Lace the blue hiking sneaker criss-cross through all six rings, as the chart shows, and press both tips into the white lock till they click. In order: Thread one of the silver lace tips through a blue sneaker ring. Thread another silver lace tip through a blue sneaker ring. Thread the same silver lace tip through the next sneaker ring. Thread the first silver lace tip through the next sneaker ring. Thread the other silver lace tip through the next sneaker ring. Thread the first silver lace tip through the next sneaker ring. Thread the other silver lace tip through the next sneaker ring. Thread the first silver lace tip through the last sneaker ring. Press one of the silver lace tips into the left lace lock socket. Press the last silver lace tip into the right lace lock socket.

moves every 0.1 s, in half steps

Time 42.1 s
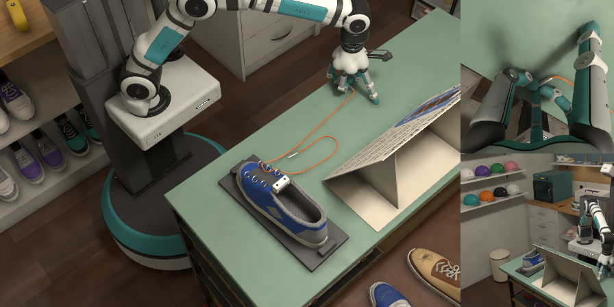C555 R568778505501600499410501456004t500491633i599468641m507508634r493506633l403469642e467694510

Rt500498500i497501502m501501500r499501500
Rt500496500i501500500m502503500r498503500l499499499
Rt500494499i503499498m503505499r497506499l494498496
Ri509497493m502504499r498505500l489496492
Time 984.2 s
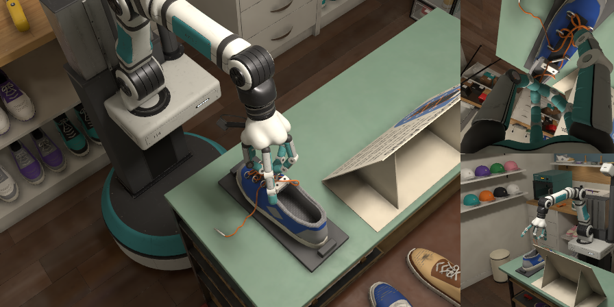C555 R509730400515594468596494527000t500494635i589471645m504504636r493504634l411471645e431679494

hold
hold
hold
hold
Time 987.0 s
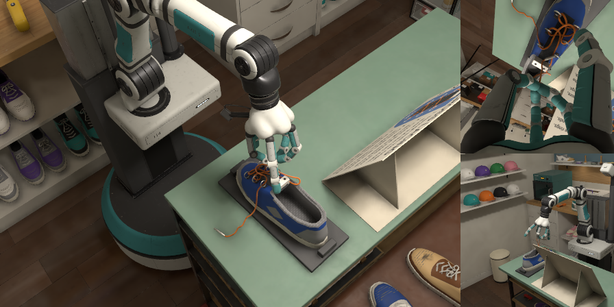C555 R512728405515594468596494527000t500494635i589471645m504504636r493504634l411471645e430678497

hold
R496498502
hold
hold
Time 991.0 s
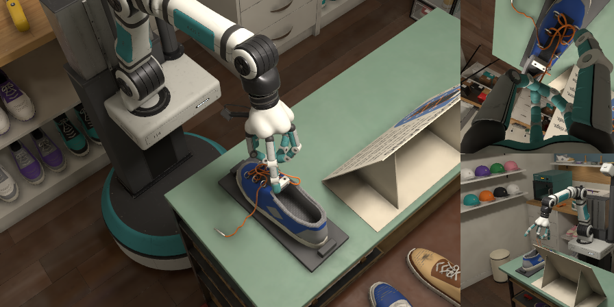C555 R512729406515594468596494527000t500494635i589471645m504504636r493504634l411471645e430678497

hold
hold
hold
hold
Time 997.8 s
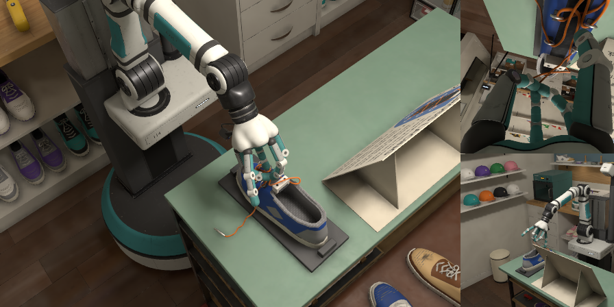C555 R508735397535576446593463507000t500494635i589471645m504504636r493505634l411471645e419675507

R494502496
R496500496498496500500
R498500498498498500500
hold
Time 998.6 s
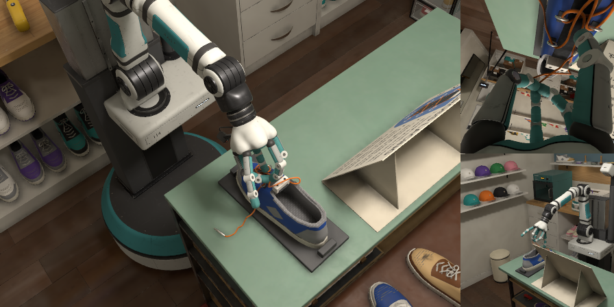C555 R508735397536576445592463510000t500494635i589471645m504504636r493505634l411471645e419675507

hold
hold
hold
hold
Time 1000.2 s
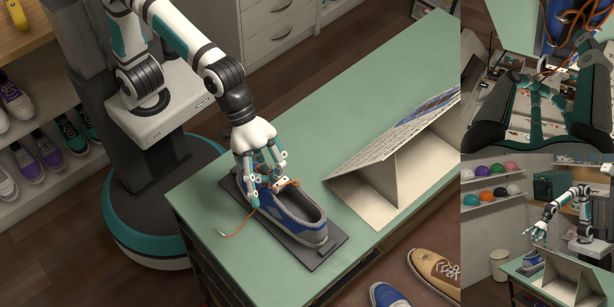C555 R508735397536576445592463510000t500494635i589471645m504504636r493505634l411471645e419675507

hold
hold
hold
hold
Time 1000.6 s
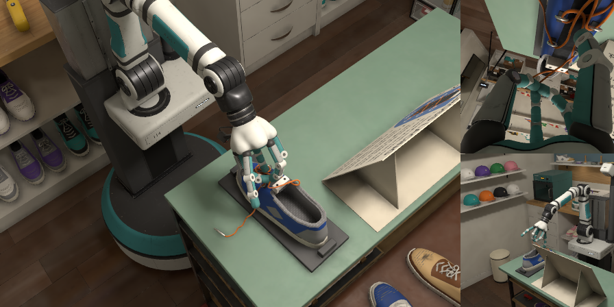C555 R508735397536576445592463510000t500494635i589471645m504504636r493505634l411471645e419675507

hold
hold
R498498500500502500500
R498498500500506500500
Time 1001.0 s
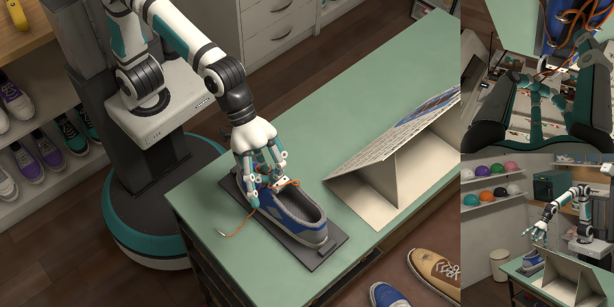C555 R508735397535576445593463509000t500494635i589471645m504504636r493505634l411471645e419675507

R496500498498510498500
R496500496498512498500
R496500498498514500500
R496500498498516500500
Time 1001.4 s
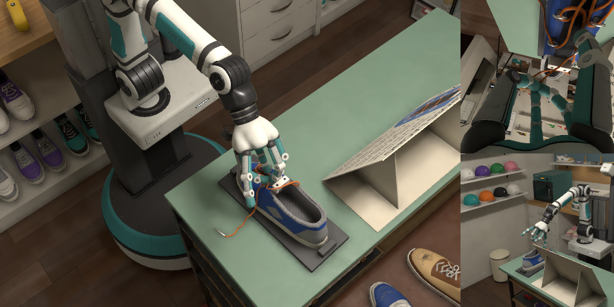C555 R508735396530575441593463500000t500494635i589471645m504504636r493505634l411471645e419675507

R496500498500514500500
R494500496500514500500
R494502496502512500500
R496502500504510500500
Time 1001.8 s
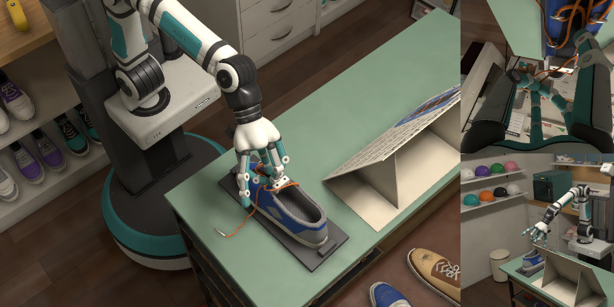C555 R507736396524575439592463491000t500494635i589471645m504504636r493505634l411471645e420676506

R496502500506510500500
R494502500506512500500
R494502498504510500500
R496500498504508500500
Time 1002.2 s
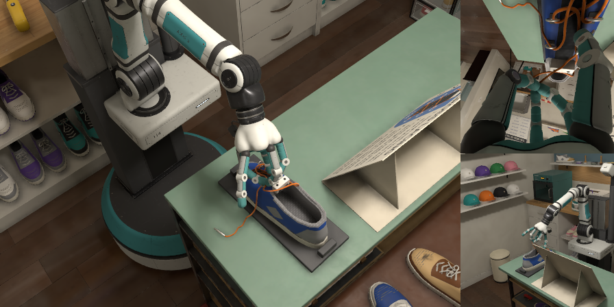C555 R506737395520577440591463483000t500494635i589471645m504504636r493505634l411471645e422676504

R496502498506508498500
R496504500508508498500
R496504500508506500500
R496502500506506500500
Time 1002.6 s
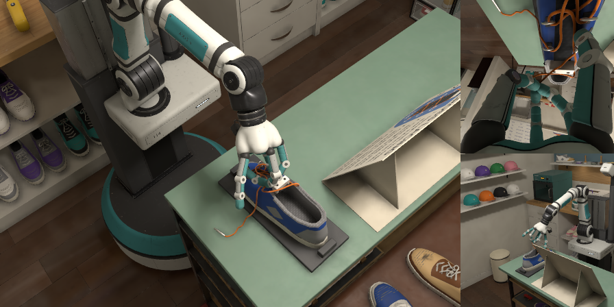C555 R506738395517581443590464475000t500494635i589471645m504504636r493505634l411471645e423676503

R496502498506506498500
R496502498506504500500
R496502500504504500500
hold
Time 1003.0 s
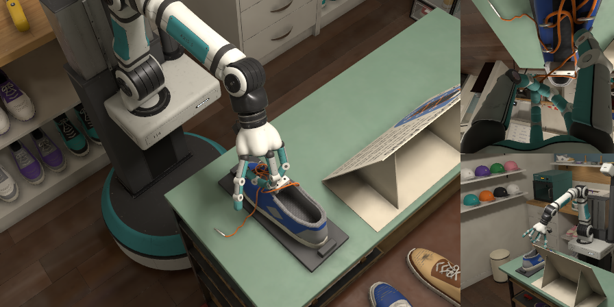C555 R506739395515582446589464471000t500494635i589471645m504504636r493505634l411471645e425676501

hold
hold
hold
hold
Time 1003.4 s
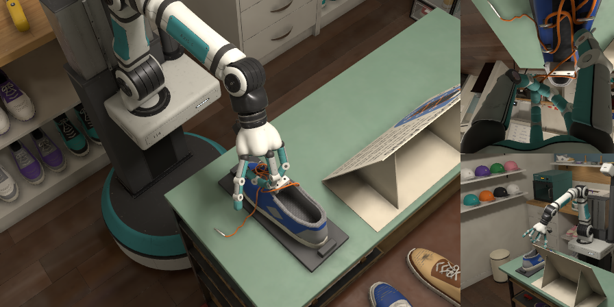C555 R505739395515582446589464470000t500494635i589471645m504504636r493505634l411471645e425676501

hold
hold
hold
hold
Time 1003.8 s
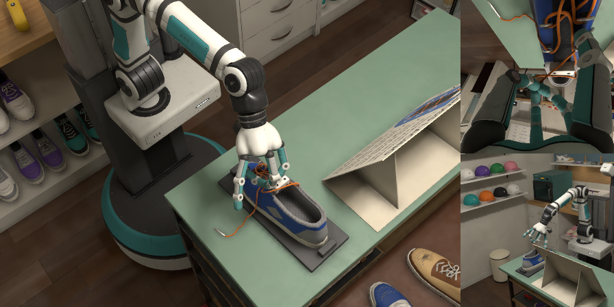C555 R505739395515582446589464470000t500494635i589471645m504504636r493505634l411471645e425676501

hold
R498500500502500500500
R498500500502502500500
R496500500504502498500
R496500500504502498500
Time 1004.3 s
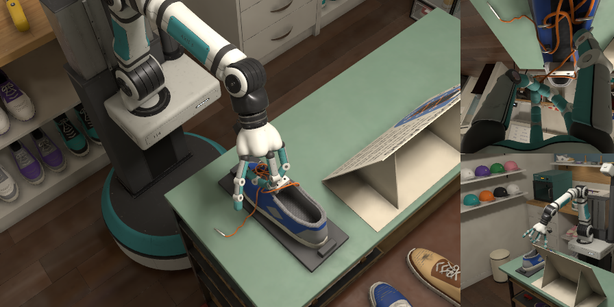C555 R506739395515583447588464469000t500494635i589471645m504504636r493505634l411471645e425677501

R496502500504504498500
R496504500506504500500
R494502500506504500500
R496502500506504498500
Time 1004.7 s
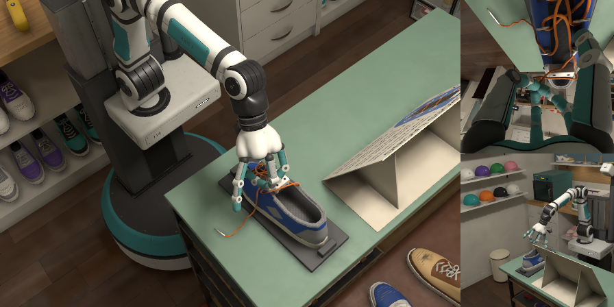C555 R505740395514585450587465465000t500494635i589471645m504504636r493505634l411471645e426677500

R496502500506504498500
R496502500
R496502500504502500500
R496502500506504498500
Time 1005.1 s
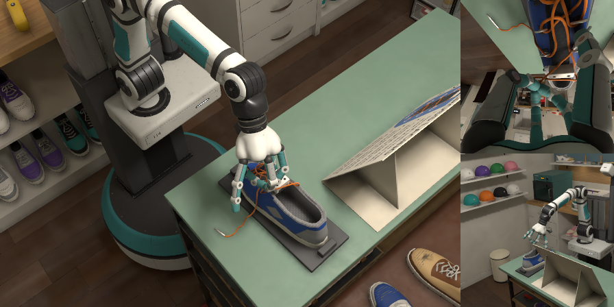C555 R505741395514587453586466462000t500494635i589471645m504504636r493505634l411471645e426677499

R494502500504504498500
R494500502504504498500
R496500502504504498500
R496502502504504500500
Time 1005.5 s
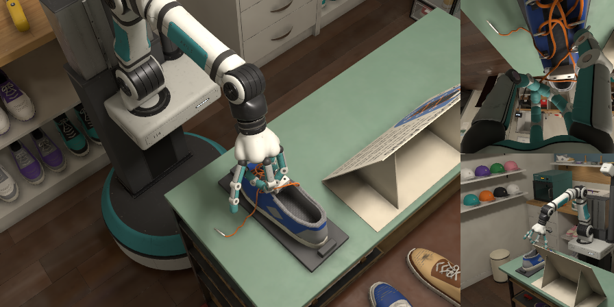C555 R504742396514588455584466458000t500494635i589471645m504504636r493505634l411471645e427677498

R496502502504504500500
R496500502504504498500
R494502502504504498500
R494502502504502498500
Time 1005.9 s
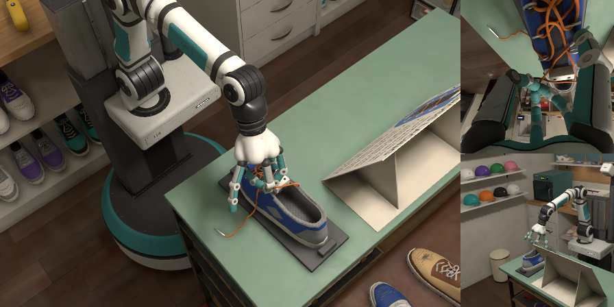C555 R504742396513589457582466454000t500494635i589471645m504504636r493505634l411471645e427677498

R494502502504502500500
R496502500504504500500
R496500500
R496500500502502498500
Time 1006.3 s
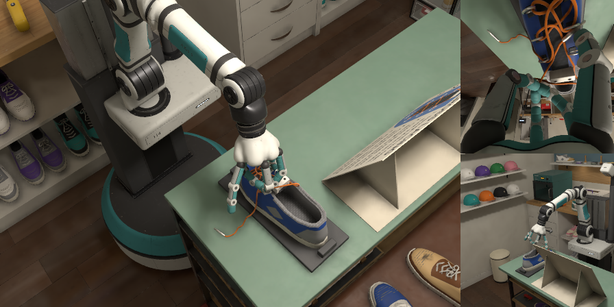C555 R504743396513591459581467452000t500494635i589471645m504504636r493505634l411471645e427677497

R496498502
hold
hold
hold
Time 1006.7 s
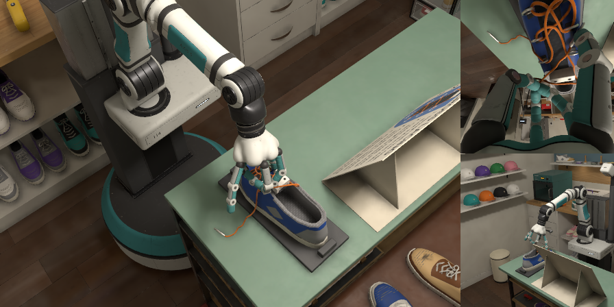C555 R503743397513591460581467451000t500494635i589471645m504504636r493505634l411471645e427677497

hold
hold
hold
hold
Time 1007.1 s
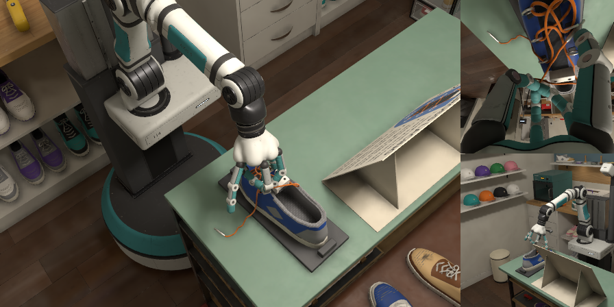C555 R503743397513591460581467451000t500494635i589471645m504504636r493505634l411471645e427677497

hold
hold
hold
hold
R498494502
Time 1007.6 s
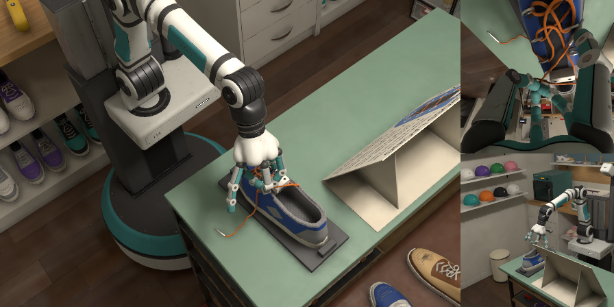C555 R503743397513591460581467451000t500494635i589471645m504504636r493505634l411471645e427677497

R498488504
R498480508
R501474510
R503470512500498500500
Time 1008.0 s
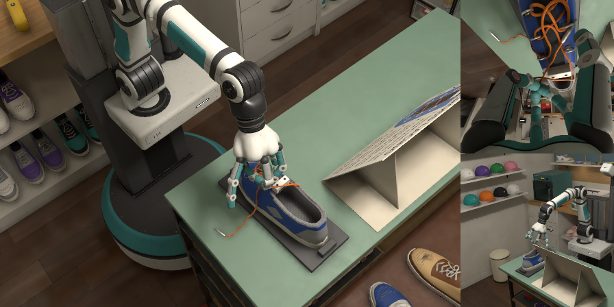C555 R504740398513591460581467451000t500494635i589471645m504504636r493505634l411471645e427677498

R503470514500496502500
R503472516498492504500
R503472518498486504500
R503472520498480504500
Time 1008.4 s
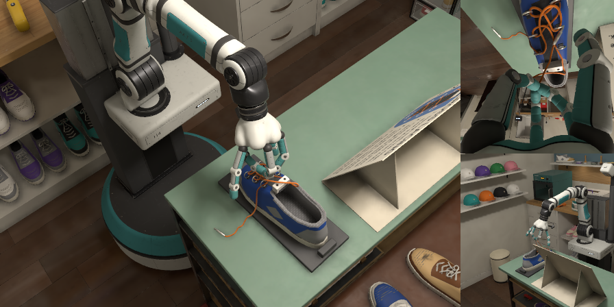C555 R505734401513591460585468457000t500494635i589471645m504504636r493505634l411471645e426677500

R503474522498478506500
R503474524496478508500
R505472522496478508500
R505472520497472510500
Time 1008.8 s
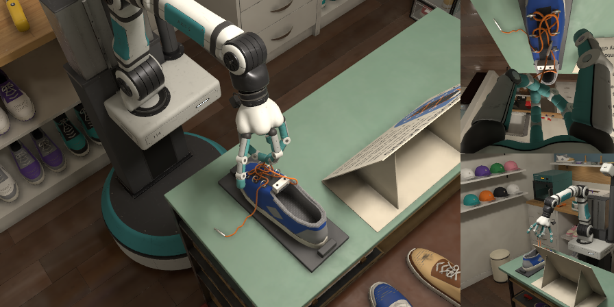C555 R507728406515591460592473473000t500494635i589471645m504504636r493505634l411471645e424676502

R507474518495466514500
R509472516493458520500
R509474516491452524500
R509476512491452526500
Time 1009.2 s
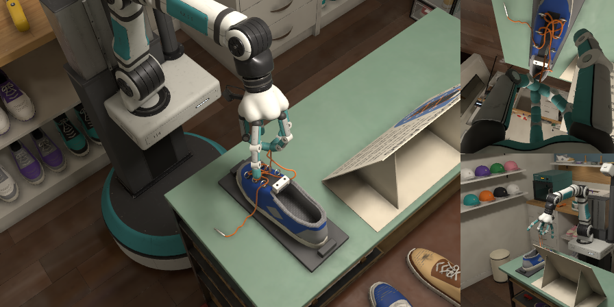C555 R509722410514591460599487505000t500494635i589471645m504504636r493505634l411471645e425676502

R509476512491452526500
R509478510491450526500
R508482506491450526500
R510492499493452526500
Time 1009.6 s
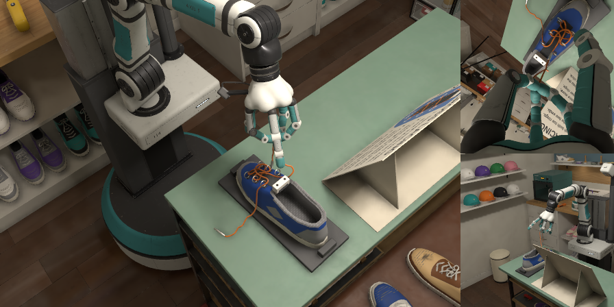C555 R511718412511591459593506537000t500494635i589471645m504504636r493504634l411471645e427677501

R512498495493456526500
R508500496495466520500
R504500498497478512500
R500500498498490506500
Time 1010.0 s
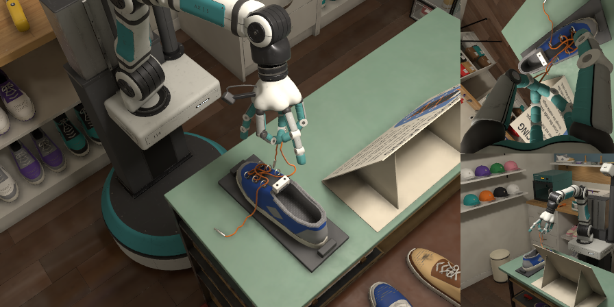C555 R514718411507590458574524563000t500494635i589471645m504504636r493504634l411471645e430678499

hold
hold
hold
hold
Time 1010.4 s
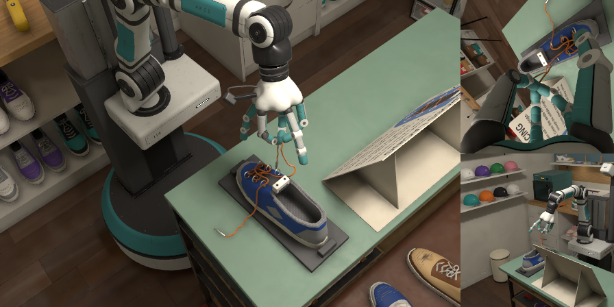C555 R514718411507590458573524564000t500494635i589471645m504504636r493504634l411471645e430678499

hold
hold
hold
hold
